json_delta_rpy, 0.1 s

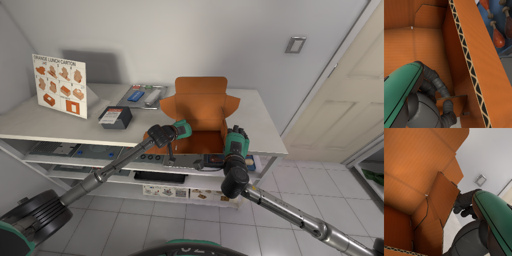R 453 -123 994, 61 -14 -78, 76 -17 63, 90, tips 15 -6 124, 21 99 126, 4 99 125, -12 100 122, -28 98 105. L 552 85 933, 63 27 -73, -42 91 -3, 0, tips 18 -40 106, 19 -54 108, 6 -46 61, -10 -43 56, -22 -42 51. Base. Head 3 43. Camera 91 4 1426, 71 4 -70, 6 -100 0

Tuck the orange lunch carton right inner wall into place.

{"right": {"position": {"x": 8.8, "y": 0.3, "z": 0.1}, "rotation": {"roll": 0.3, "pitch": 0.9, "yaw": 0.5}}}
